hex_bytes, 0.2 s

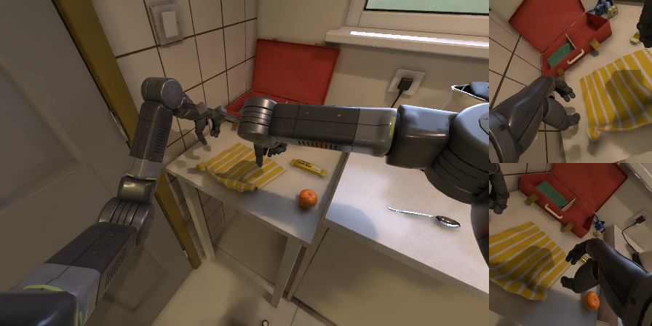R 49 387 436, -5 100 7, 47 -4 88, 34, tips 15 22 124, 23 71 126, 7 71 125, -10 40 66, -21 39 60. L -124 388 543, 2 100 3, -53 4 -85, 34, tips 15 -22 124, 23 -72 126, 6 -71 125, -10 -40 66, -22 -39 60. Base. Head 13 38. Camera 1335, -1 68 73, 100 2 0

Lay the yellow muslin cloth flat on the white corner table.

7EF8337DE7F37FE806A4C8008008008008008008008008008008008008008008007F97BD7D6809805800A46800800800800800800800800800800800800800800800800800800800800
